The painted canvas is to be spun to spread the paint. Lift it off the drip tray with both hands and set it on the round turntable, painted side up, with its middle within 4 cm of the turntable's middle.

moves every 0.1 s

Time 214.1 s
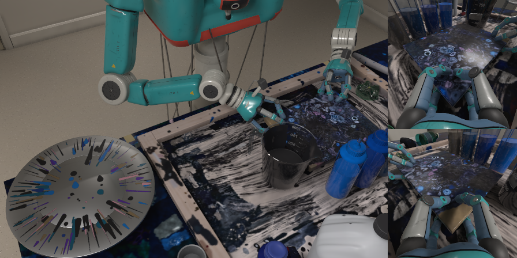C547 R560692439587541475452565441023t500485621i517500622m500522623r478500623e444684468 L605692460474541413424436492023t500511622i514500623m500475623r474500622e641665575

R500495502499500501500t500518489i470500479m500467479r531500480 L501497502500500499500i465500471
R500489503497500500500t500521486i467500475m500464475r534500476 L501491504499500498500e497502506
R501483504495500499500t500522485i466500474m500463473r535500475 L502484506497500497500r533500480e495503509
R501479506494500499500i468500475r534500476 L502479507496500496500i467500473r532500481e496501510
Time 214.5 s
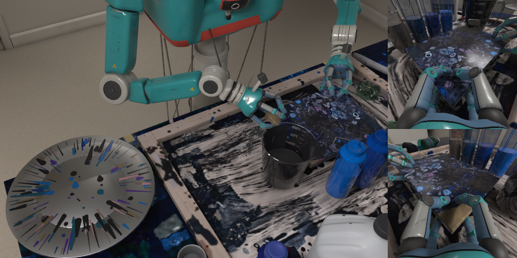C547 R561687440588538472454564439023t500485621i515500622m500522623r479500622e445685469 L605687461475537411423436495023t500511622i512500622m500474623r476500622e639666578

R500480505494500499500 L502480506496500495500e499499508
R500485503495500500500 L501485504497501496500e499499505
R500491502 L501491503499501497500e500499502
R499496501 Le502498500
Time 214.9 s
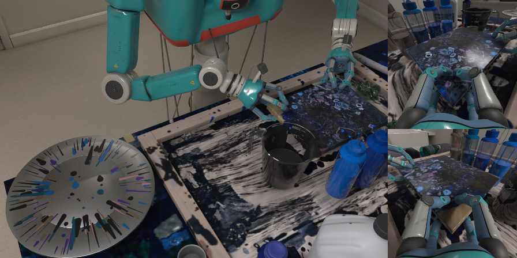C547 R561682442589534470455563436023t500485621i515500622m500522623r480500622e446686471 L605682463476534409422437498023t500511622i512500622m500474623r476500622e638666581

R499499500498499502500
hold
R499498500 L501498501
R500493502498500500500 L502493503499500498500
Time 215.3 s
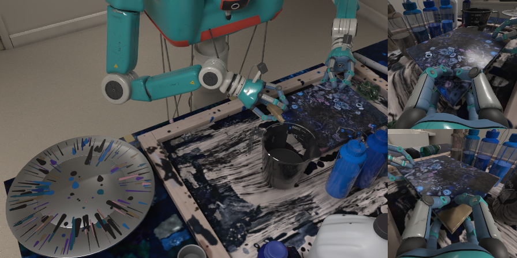C547 R561682442589534471455563436023t500485621i515500622m500522623r480500622e446686470 L605682463476533409422437498023t500511622i512500622m500475623r476500622e638667581

R502486504498500498500 L504486505497500499500i468500473m501536476
R503480506498500496500 L505480507496500500500m501536476r531499481
R503476507498500495500e504500501 L506476508495500501500m502536476
R501471506498500493500i470501477r532501478e503500500 L504471508493500502500i469499474m502536476
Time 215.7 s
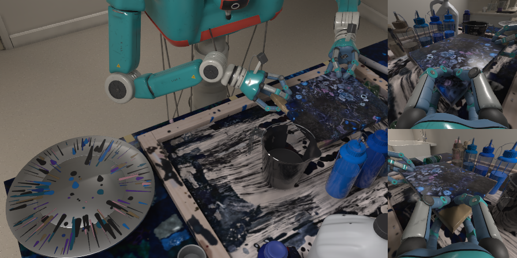C547 R563673444592526469460566436022t500486621i514500621m500521623r481500622e448687473 L607673465476525406424434502022t500510621i511500621m500475622r477500621e638664584

R497465504498500491500e501500501 L500466506491500503500i470499476m502536477r529499482
R489462500498500489500e494500500 L493462502490500504500m502536477r529499482
R480460495498500488500e486497496 L484460497489500504500i471499476m502536477r529499482e483521493
R469464486498501490500e473491489 L473464488491500504500t501479484i471499476m502535477r529499482e471534477
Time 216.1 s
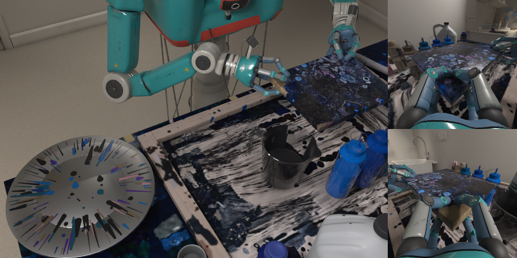C547 R558657443594510469471570435021t500486621i514500621m500520622r482500621e446687473 L602658465475510404429430512020t500510621i510500621m500476622r478500621e635668585

R459469478499501493500e461484484 L464469479494500503500t501479484i471499476m502535477r529499483e460541461
R453478472500501496500e455482488 L458477472496501501500t501479484i471499476m502535477r529499483e456538450
R451486470500502498500e452480495 L457486468498502501500t501479484i471499476m502535477r529499483e452532448
R450492470500503498500e448475498 L457493467499503501500t501478484i471499476m502535477r529499483e455522451
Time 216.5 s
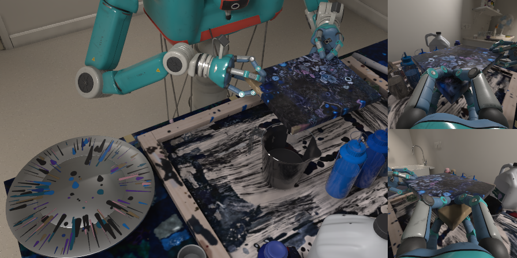C547 R539650431594507466472570435021t500486621i514500622m500520622r481500621e429680468 L584650452472505404431429516020t500510621i510500622m500476622r477500621e616684565

R449495471500504498500e445469501 L456495467499503500500t501478484i471499476m502535477r529499483
R448497474500505499500i470501477m501465475r531501478e445465506 L455497469499503500500t501478484i471499476m502535477r529499482e457509461
R448498477500505499500 L455498471500504501500t501478484i471499476m502535477r529499483e458505466
R447499479500505498500 L455499472500505501500t501478484i471499476m503535477r529499483
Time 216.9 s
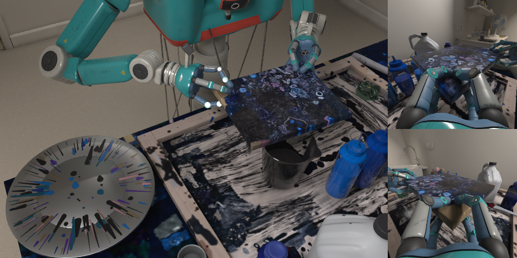C547 R518650421592506461468570437021t500486621i514500622m500520622r481500621e407665469 L564650438466506406432429520020t500510621i510500622m500476622r477500621e599688548

R447500480500506498500 L455500471499505500500t501478484i471499476m503535477r529499483
R447501480500507499500 L455501471499505500500t501478484i471499476m503535477r529499483
R448501482500507499500 L455501471500506501500t501478484i471499476m503535477r529499483
R450503483502507497500 L457500472502507500500t501478484i471499476m503535477r529499483
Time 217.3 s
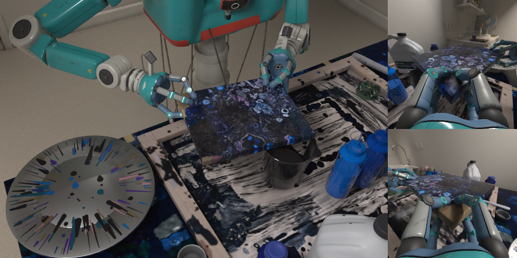C547 R496651413587506452462570440021t500486621i514500622m500520622r481500621e390647476 L544652426458506410434430526020t500510621i510500622m500476622r477500621e589685534

R453505485505507496500t500522485i471501477m501465475r531501479 L459499474504507499500t501478484i471499476m503535477r529499483e493484464
R457508487506507496500m501465476r531501479 L462501476505506498500t501478484i471499476m503535477r529499483e499481464
R461510489505507496500m501465476r531501479 L466504478505506498500t501478484i471499476m503535477r529499483e502480467
R466512492504506496500i471501477m501465475 L471506481504506498500t501478484i471499476m503535477r529499483e503481472
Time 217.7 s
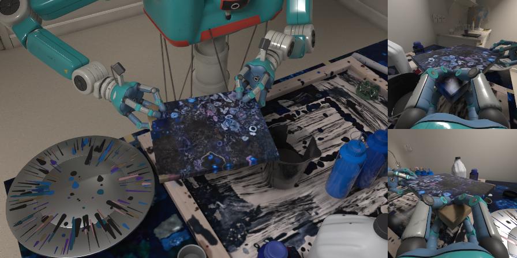C547 R479656407582507444459576450021t500486621i514500622m500520622r481500621e383633483 L528653415449514415434430528020t500510621i510500622m500476622r477500621e587678519

R471514494504506496500i471501477m501465475e495486507 L475509484504505498500t501478484i471499476m503535477r529499483e503482477
R476515494504504497500i471501477m501465475e497488502 L478510487503504499500t501478484i471499476m503535477r529499483e501485482
R479514494503502497500m502466475e498488498 L481511491503502499500t501478484i471499476m503535477r529499483e500488486
R482512495502501497500i471501478m502466476r531501479e499490495 L484509494502501499500t501478484i471499476m503535477r529499483e500490488
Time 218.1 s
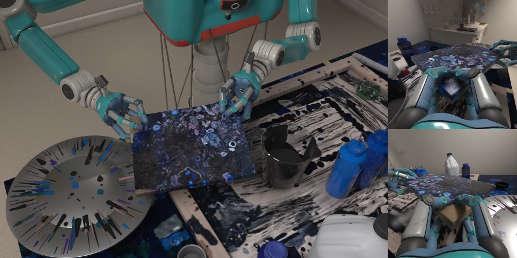C547 R469663405580508441459580455021t500486621i514500622m500520622r481500621e381627484 L519658410446520418433431527020t500510621i510500622m500476622r477500621e587671511

R486509496502501497500i471501478m502466476r531501479 L488507496502500499500t501478483i471499476m503535477r528499483e501492491
R492505498m502466475 L493504498501500500500t501478483i471499476m503535477r528499483e501495495
Rm502465475 Lt501478483i471499476m503535477r528498483
Rm502465475 Lt501478483i471499476m503535477r528498483
Rm502465475 Lt501478483i471499476m503535477r528498483
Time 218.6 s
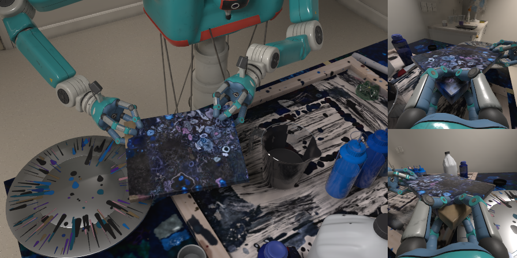C547 R467665404580508440459581457021t500486621i514500622m500520622r481500621e381625482 L516660409446521419433431526020t500510621i510500622m500476622r477500621e587668508

Rm502465475r531501479 Lt501478483i471499476m503535477r528498483
R499501500499500498500t500522484m502465475 L500500501499500500500t501478483i471499476m503535476r528498483
R499504500498500498500m502465475 L500503501498500499500t501478483i471499476m503535476r528498483
R499508500498501497500m502466475 L500506501497500499500t501478483i472499476m503535476r528498483
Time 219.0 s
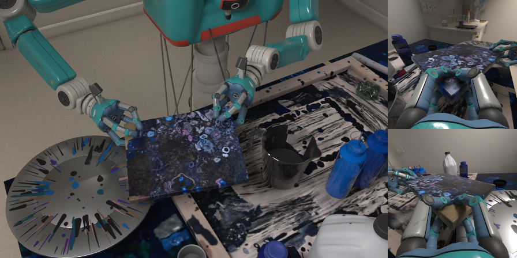C547 R467667404580506440460580455021t500486621i514500622m500520622r481500621e382626482 L516661409446521418432432528020t500510621i510500622m500476622r477500621e587669508

R499510501498501497500m502466475 L500507501497500499500t501478483i472498476m503535476r528498483
R498508501499500497500m502465475 L500507501499500499500t501478484i472498477m503535477r528498484
R499506500502500498500m502465475 L500505501502500500500t501478483i472498476m503535476r528498483
R499503500505500499500m502466475 L501502501505499501500t501478483i471498476m504535476r528498483
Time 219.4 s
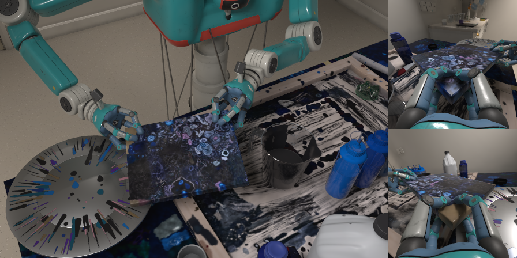C547 R467670404580505440461581455020t500486621i514500622m500519622r481500621e383630482 L516665409447522418431433527020t500509621i510500621m500476622r477500621e587670509

R499500500507499500500m502466475 L501500501506499502500t501478484i472498477m503536476r528498484
R499501500507499500500m502466475 L500500500506499502500t501479484i472498477m503536475r528498483
R499502500506500499500t500521485i469500475m500466476r532500477 L500501500505500501500t501479484i472498477m503536475r529498483
L500500500504500501500t501479484i472498477m503536475r529498482e504497497
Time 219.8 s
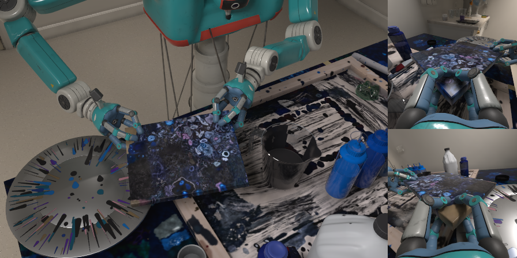C547 R467670404581509441461582458019t500486621i515500622m500519622r481500622e382626480 L516665410447526419432431523019t500509621i510500621m500476622r477500621e587669508

Lt501480484i472498477m504535476r529498482e503498498
L500500500t501480485i472498477m504535476r530498482
Lt501480485i472498477m504535476r530498482
Lt501485489i478498484m502528484r523498488
Lt500494497i492499496m501511496r509499497
Lt500501500i501500500m500499500r499500500
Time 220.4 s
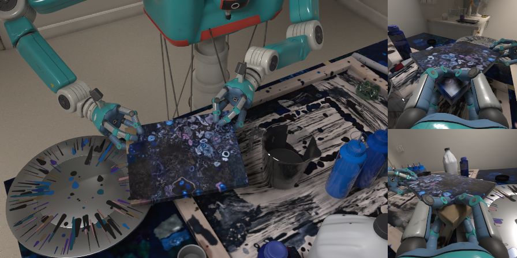C547 R467670404581509441460582458019t500486621i515500622m500519622r481500622e382626480 L516665410447526420432430522020t500509621i510500621m500476622r476500622e588668508

Lt500502500i502500500m500498500r498500500
Lt500502499i503500500m500497500r497500500
Lt500503499i504500500m500496500r497500500
R500501500505500498500 Lt500517501i518500501m500489501r488500501
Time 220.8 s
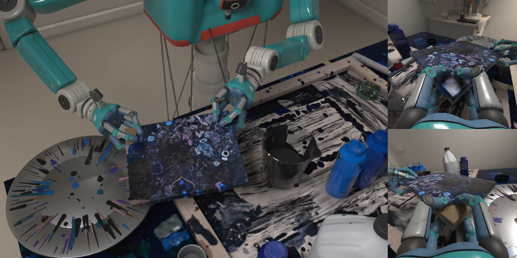C547 R467670404580509441460582458019t500487621i515500622m500519622r481500622e382627480 L517665410447527420432430521027t500513621i514500622m500473622r472500622e588668508

Lt500521501i521500500m500491501
Lt500516501i520500500m500496501r494500501
Lt500505501i507500500m500501500r501500500
Lt500499501i499500501m500504500r504500500
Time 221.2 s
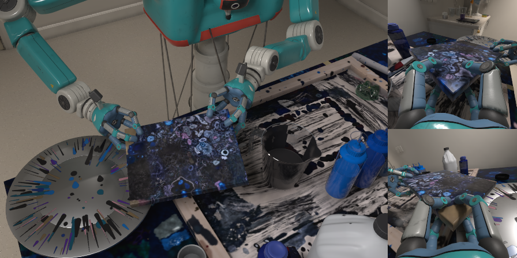C547 R467670404580509441461583460019t500487620i515500621m500519622r481500622e382626480 L516665410447527420432430521054t500533623i534500622m500466623r464500623e588668508

Lm500504500r506500500
hold
hold
Lr501500500
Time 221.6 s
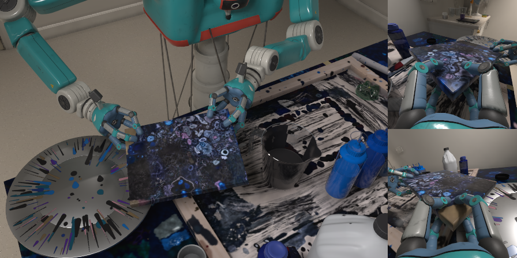C547 R467670404580509441461583460019t500487620i515500621m500519622r481500622e382627480 L516665410447527420432430521048t500531623i531500623m500469623r469500623e588668508

L501498502
L502497505
L504496507
R500501500 L506496509
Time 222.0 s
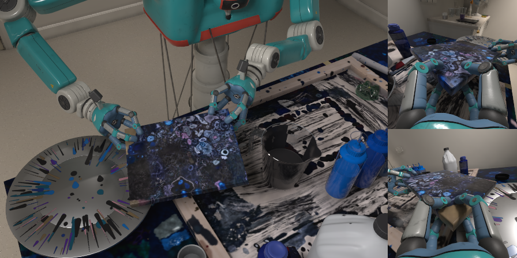C547 R467670404580509441461583460019t500487620i515500621m500519622r481500622e382627480 L518664412447527420432430521048t500531623i531500623m500469623r470500623e589669509

R499501495503500499500 L507495511
R497500489e503493487 L508495513
R494500483e504487481 L509495513
R492500479503501499500e505489481 L511496513
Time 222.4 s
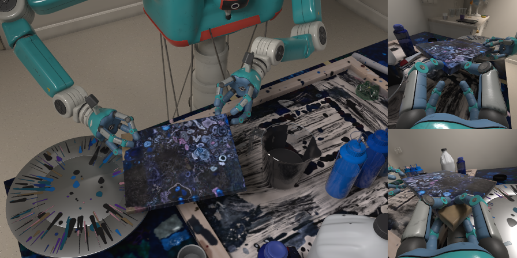C547 R465670398580509441461583460019t500487620i515500621m500519622r481500622e383625476 L521662417447527420432430521048t500531623i531500623m500469623r470500623e592672512

R488500476 L511496513
R483500474503501499500e506488481 L511496512
R477500473503501500500e507483479 L512497511
R472500472503502500500e507487482 L513498511
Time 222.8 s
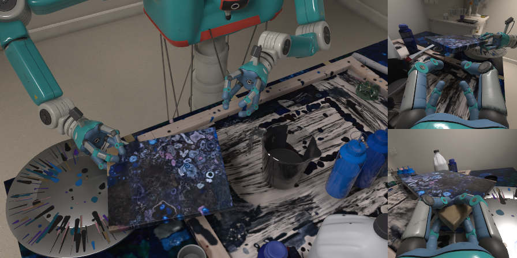C547 R456671387579509439460583461019t500487620i515500621m500519622r481500622e386620469 L527662422447527420432430521048t500531623i531500623m500469623r470500623e597674516

R469500476e506488486 L513497510
R468501482502501499500e508483482 L511497510e507501504
R470501488502501499500e509479481 L510498508e510503506
R475499492e508481485 L508498505e509501504
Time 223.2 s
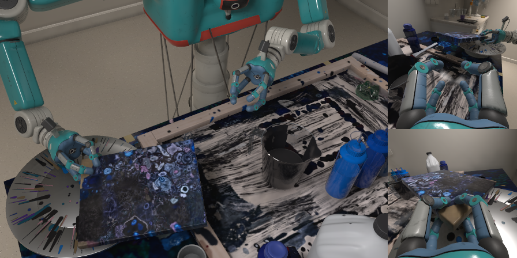C547 R443671380578509438459583462019t500487620i515500621m500519622r481500622e389614462 L532661426447527420432430521048t500531623i531500623m500469623r470500623e602675519

R478500496503501499500e508484487 L507498504
R479500498e508486488 L506498505
R479500498502502500500e508486489 L506497505
R480500501e507489490 L506498504
